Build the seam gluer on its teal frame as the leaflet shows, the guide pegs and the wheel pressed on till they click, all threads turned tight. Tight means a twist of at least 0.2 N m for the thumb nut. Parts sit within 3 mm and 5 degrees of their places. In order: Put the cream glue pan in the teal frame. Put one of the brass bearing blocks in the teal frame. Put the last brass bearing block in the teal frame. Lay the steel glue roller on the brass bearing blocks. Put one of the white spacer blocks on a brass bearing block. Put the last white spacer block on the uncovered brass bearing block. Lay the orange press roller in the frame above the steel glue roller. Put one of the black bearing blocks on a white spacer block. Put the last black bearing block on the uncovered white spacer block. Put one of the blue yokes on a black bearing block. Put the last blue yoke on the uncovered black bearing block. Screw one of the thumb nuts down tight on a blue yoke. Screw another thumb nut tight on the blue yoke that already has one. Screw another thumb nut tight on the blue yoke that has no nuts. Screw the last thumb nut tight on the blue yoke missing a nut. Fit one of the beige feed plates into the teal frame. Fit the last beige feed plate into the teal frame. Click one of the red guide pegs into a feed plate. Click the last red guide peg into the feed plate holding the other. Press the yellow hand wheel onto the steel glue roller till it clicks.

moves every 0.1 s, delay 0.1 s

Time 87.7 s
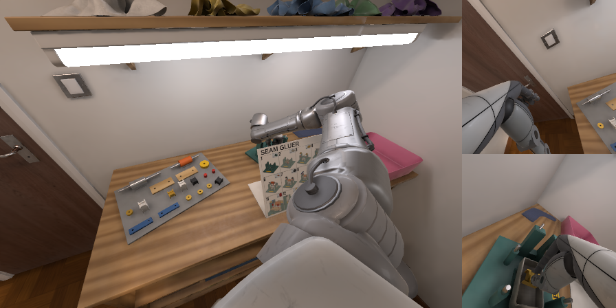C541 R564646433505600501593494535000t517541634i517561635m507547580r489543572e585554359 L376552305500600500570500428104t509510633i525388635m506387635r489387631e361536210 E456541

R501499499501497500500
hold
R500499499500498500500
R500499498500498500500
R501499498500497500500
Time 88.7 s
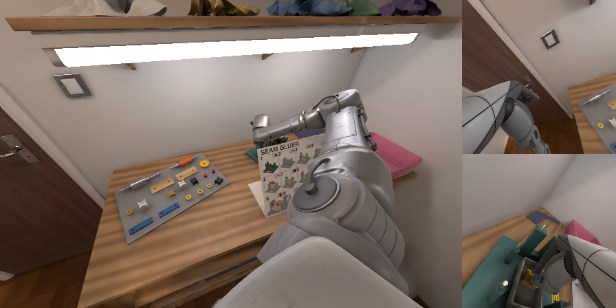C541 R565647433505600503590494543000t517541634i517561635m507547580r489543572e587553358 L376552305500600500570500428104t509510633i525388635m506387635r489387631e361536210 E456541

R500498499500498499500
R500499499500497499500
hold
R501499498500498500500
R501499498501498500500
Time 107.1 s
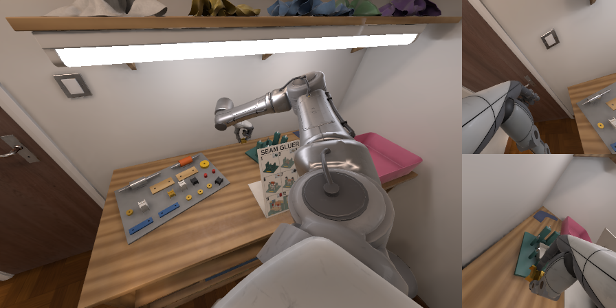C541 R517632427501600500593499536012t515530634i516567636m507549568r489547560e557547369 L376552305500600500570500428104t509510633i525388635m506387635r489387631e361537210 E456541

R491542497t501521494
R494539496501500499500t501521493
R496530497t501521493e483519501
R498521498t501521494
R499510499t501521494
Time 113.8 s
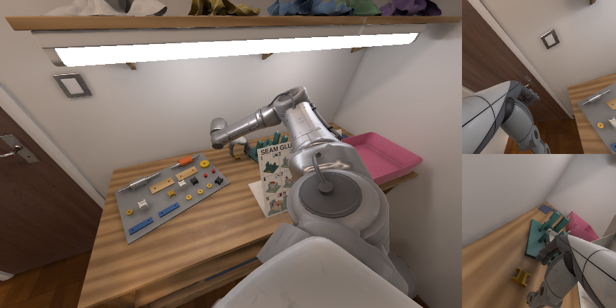C541 R514648422503600501593497536057t513515634i525589636m506588635r488588631e555555369 L376552305500600500570500428104t509510633i525388635m506387635r489387631e361536210 E456541

Rt501508501i500489500m500495500r500495500
Rt500502500i500494500m500495500r500495500
Rt500502500i500496500m500496500
Rt500502499i500497499m500498499
Rt501509498i500494498m500498499
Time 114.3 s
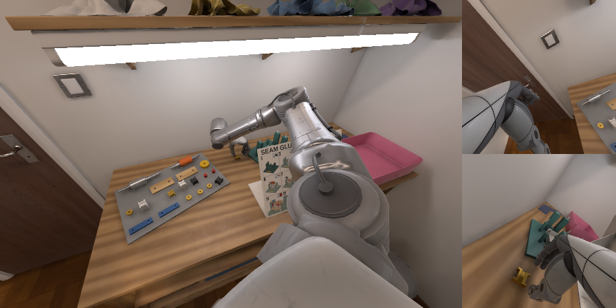C541 R514648422503600501593497536038t514523634i525577636m506577635r488578631e555555369 L376552305500600500570500428104t509510633i525388635m506387635r489387631e361536210 E456541

Rt500501500i501500500m500499500
Rt500503500i500498500
Rt499497501i500503501m500500501
hold
hold
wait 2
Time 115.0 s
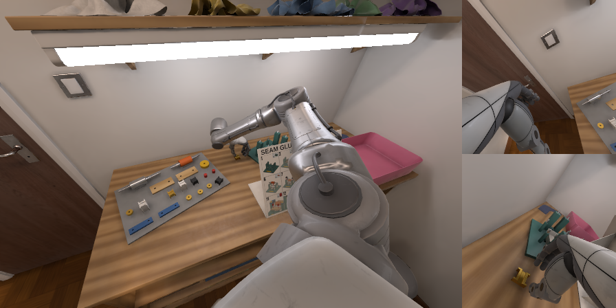C541 R514648422503600501593497536035t514525634i525577635m506577636r488577631e555555369 L376552305500600500570500428104t509510633i525388635m506387635r489387631e361536210 E456541

hold
R498503504500499500500
R496509509500497500500
R495515509e483513502
R496518507500498500500e483511501
R498516503e488512500
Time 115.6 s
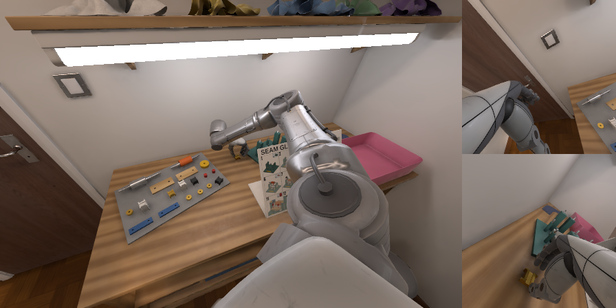C541 R512654426503600500592497539035t514525634i525577635m506577636r488577631e550558370 L376552305500600500570500428104t509510633i525388635m506387635r489387631e361536210 E456541

R500512500
R500507498
hold
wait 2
Rt500503500i500496500m500496500r500497500
Rt501506500i500493500m500492500r500493500
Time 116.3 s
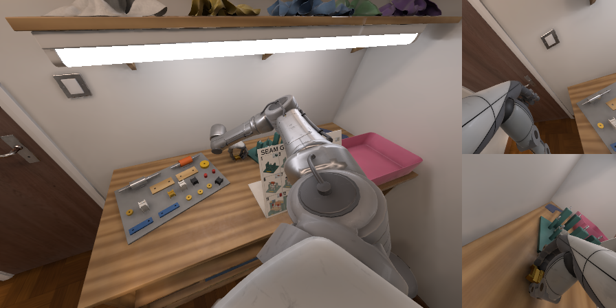C541 R512658426503600501592497539035t514525634i525577635m506576636r488577631e549561370 L376552305500600500570500428104t509510633i525388635m506387635r489387631e361537210 E456541

Rt501509500i500490500m500490500r500490500
Rt502509501i500495500m500494500
Rt500500499i500499500m500499499r500495500
Rt501513495i499493497m500496497r500496500
Rt503526490i498485495m500491496
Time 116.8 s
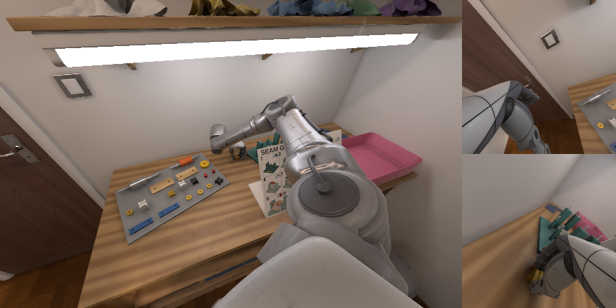C541 R512658426503600501592497539024t515530635i525570636m506570636r488566631e549561370 L376552305500600500570500428104t509510633i525388635m506387635r489387631e361537210 E456541

Rt504534486i497481493m500489496
Rt503533487
Rt503532487i498480493m499488495r500499500
Rt503532487m499487495
Rt503532487
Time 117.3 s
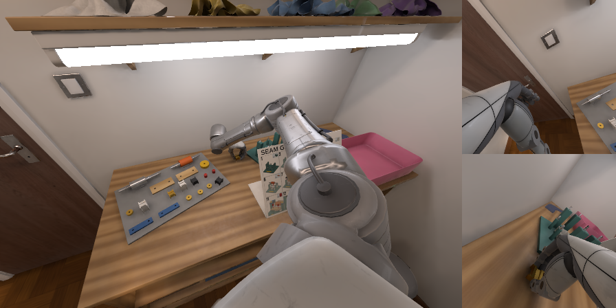C541 R512658426503600501592497539021t516532633i525569635m507570636r488564631e549561370 L376552305500600500570500428104t509510633i525388635m506387635r489387631e361537210 E456541

Rt503532487
Rt503532487
Rt503532487i497481493
R500494499t503532487
R500486499t503532487
R500474498t503532487
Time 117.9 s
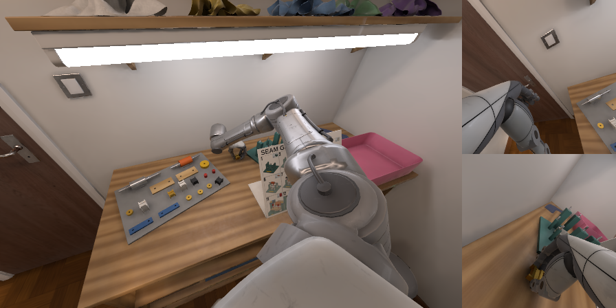C541 R512656426503600501592497539021t516532633i526569635m507570636r488563631e550560370 L376552305500600500570500428104t509510633i525388635m506387635r489387631e361537210 E456541

R500462498t503532487
R502452501t503532487
R504448507500499500500t503532487e508473500
R509454518500498500500t503532487e505476499
R516465531500497500500t503532487
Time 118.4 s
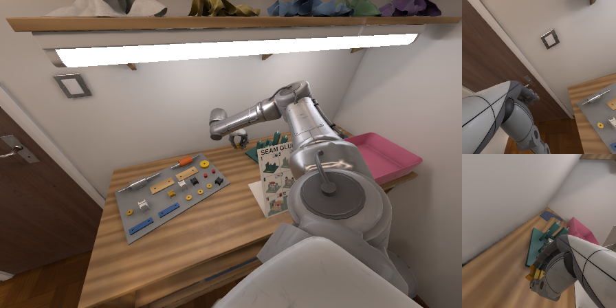C541 R514634430503600501591497541021t516532633i526569635m507570636r488563631e555548370 L376553305500600500570500428104t509510633i525388635m506387635r489387631e361537210 E456541

R525476538500496499500t503532487
R532482538500495500500t503532487
R540485528500495500500t503532487
R548485515501494500500t503532487
R553485504501494500500t503532487
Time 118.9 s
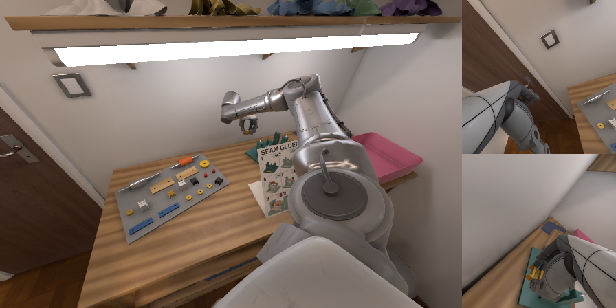C541 R532624446503600500588497548021t516532633i526569635m507570636r488563631e563544367 L376552305500600500570500428104t509510633i525388635m506387635r489387631e362536210 E456541

R554486498501494500500t503532487e538483486
R553486496501494500500t503532487
R553486496501495500500t503532487
R553486496500495500500t503532487
R553486496500495500500t503532487
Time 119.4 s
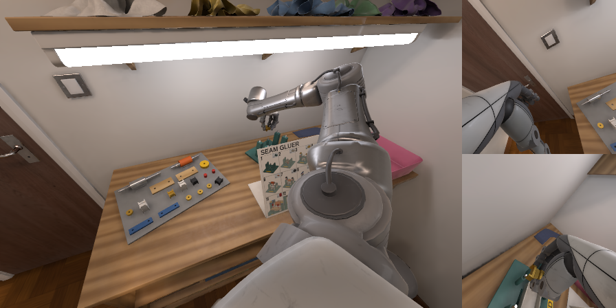C541 R560618446503600502582497557021t516532633i526569635m507570636r488563631e584535359 L376552305500600500570500428104t509510633i525388635m506387635r489387631e361537210 E456541

R549495496500495500500t503532487
R541510495500496500500t503532487
R527520497500497500500t503532487
R513520498t503532487
R503514499t503532487
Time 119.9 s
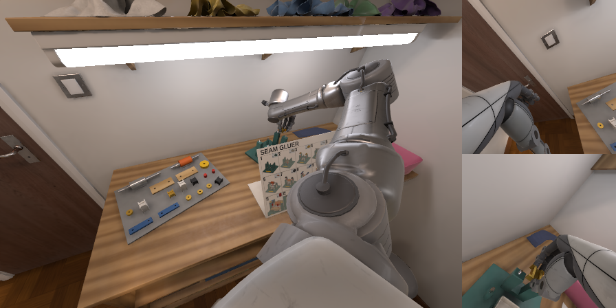C541 R577622445502600501578497562021t516532633i526569635m507570636r488563631e591534354 L376552305500600500570500428104t509510633i525388635m506387635r489387631e361537210 E456541

R500506498t503532487
Rt503532487
Rt503532487
Rt503532487
R500498499t506531488i497480493r500508500
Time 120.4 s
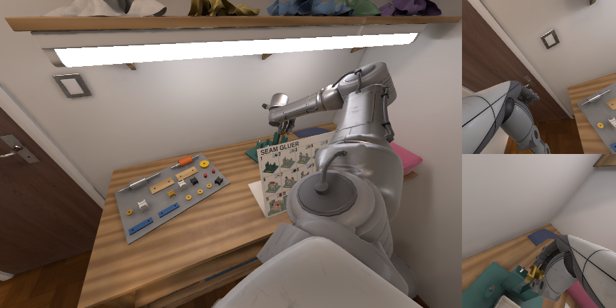C541 R577625445502600501578497562021t516532633i526569635m507570636r488563631e591535354 L376552305500600500570500428104t509510633i525388635m506387635r489387631e361537210 E456541

hold
Rr500508500
Rr500505500
hold
hold
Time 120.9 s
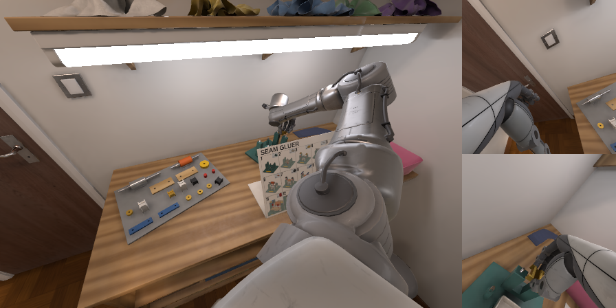C541 R577625445502600501578497562021t516532633i525569635m507570636r488573631e591535354 L376552305500600500570500428104t509510633i525388635m506387635r489387631e361537210 E456541

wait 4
R499501498501500500500
R498503497502500500500
R498504497
R499503498
R500504499
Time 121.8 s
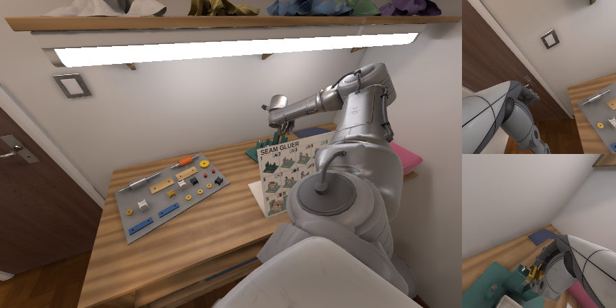C541 R577627444502600503578496562021t516532634i525569635m507570636r488574631e591536354 L376552305500600500570500428104t509510633i525388635m506387635r489387631e361537210 E456541

R500504499
R500502498
hold
hold
hold
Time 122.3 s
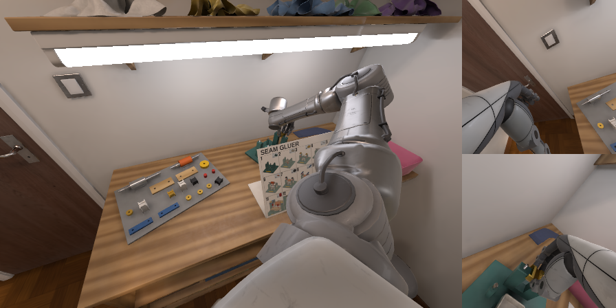C541 R577629444503600503578496562021t516532634i525569635m507569636r488574631e591537355 L376552305500600500570500428104t509510633i525388635m506387635r489387631e361537210 E456541

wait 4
R500505498
R500514498
R500522499
R500526499e489513508
R499527498
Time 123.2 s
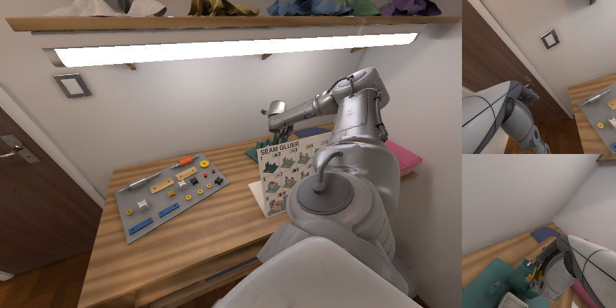C541 R577636444502600503578496562021t516532634i525569636m507569636r488574631e588541357 L376552305500600500570500428104t509510633i525388635m506387635r489387631e361537210 E456541

R499524498
R500519498
R500514498
R500506498
hold
